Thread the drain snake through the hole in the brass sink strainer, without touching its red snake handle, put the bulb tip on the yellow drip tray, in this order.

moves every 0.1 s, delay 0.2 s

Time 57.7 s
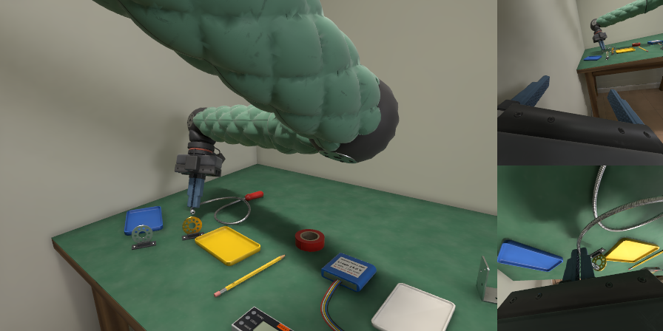C517 R461584439486588455595500469005e533518355 L331567339557507582572543446110e227523198

hold
R503494501501500500500
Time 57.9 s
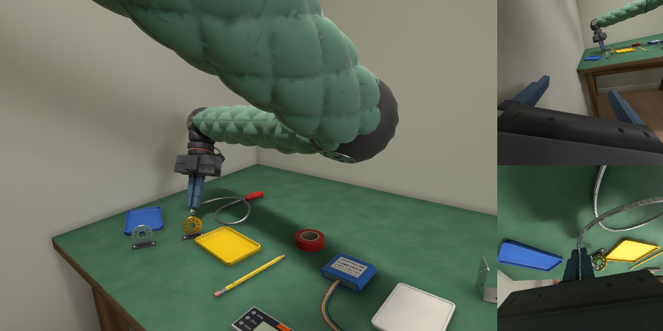C517 R461584439486588455595500469005e533518355 L331567339557507582572543446110e227523198

R508488504502500499500
R515478510505500499500
R522470515507500498500
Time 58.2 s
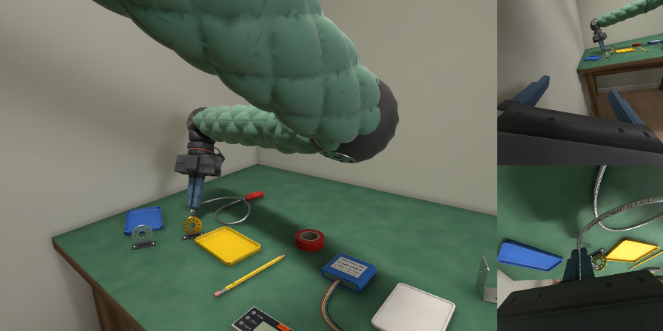C517 R462583439486588456595500469005e533517355 L331567339557507582572543446110e227523198

R528462519508500497500
R529460520508500497500
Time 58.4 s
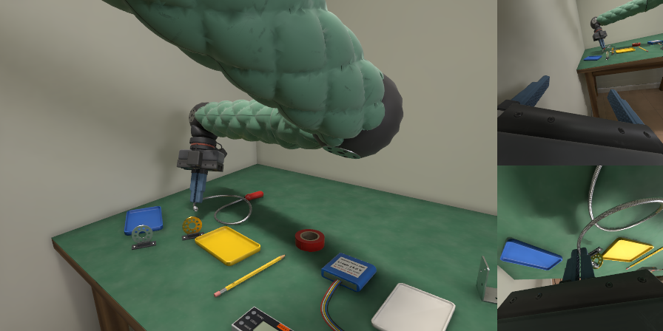C517 R464580441486590458595500469005e535515355 L331567339557507582572543446110e227523198

R531457522509499497500
R530458522509499497500
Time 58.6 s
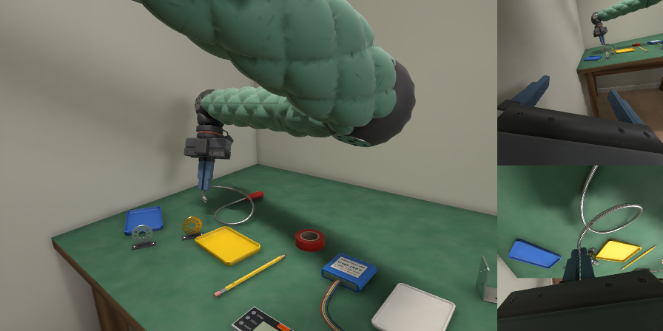C517 R470573445488592463595500469005e538511355 L331567339557507582572543446110e227523198

R531458522509500497500
R531457522510500497500
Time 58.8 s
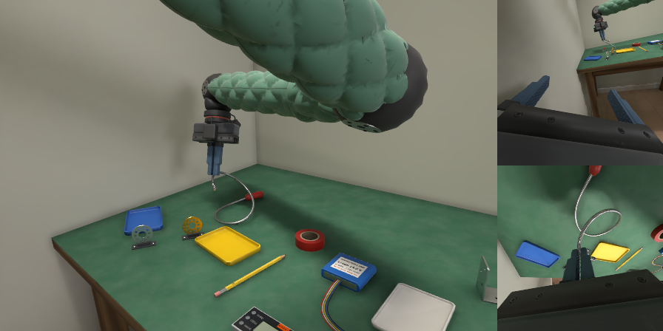C517 R476564449490595469595500470005e541506355 L331567339557507582572543446110e227523198

R531457521510500497500
R530456521510500497500e508478503
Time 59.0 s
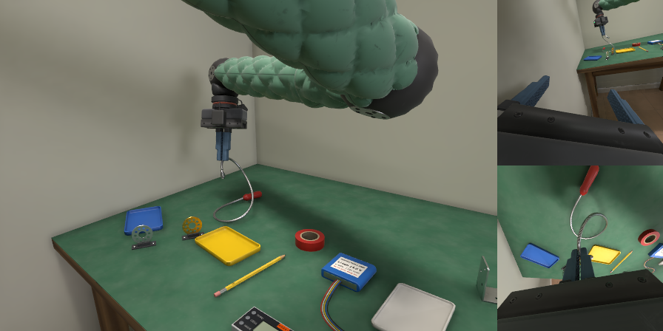C517 R482556454492596475595500470005e544502355 L331567339557507582572543446110e227523198

R531456522510500497500
R530456522510500497500
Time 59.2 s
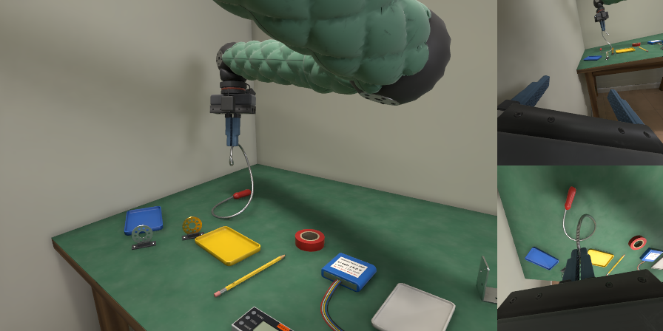C517 R489548459494598482595500470005e546498354 L331567339557507582572543446110e227523198

R530457522509500497500
R530458521509499497500
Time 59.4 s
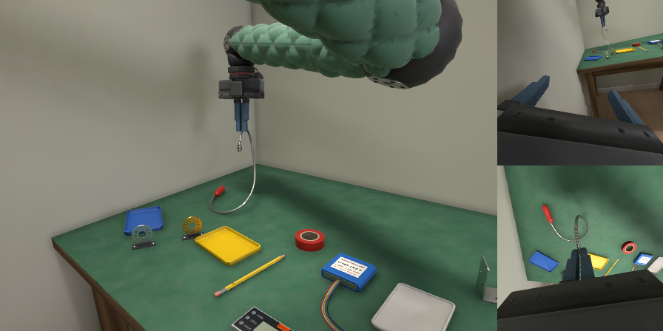C517 R496539464496599488595500470005e549493354 L331566339557507582572543446110e227523198

R530456521510499497500
R530456521510500497500
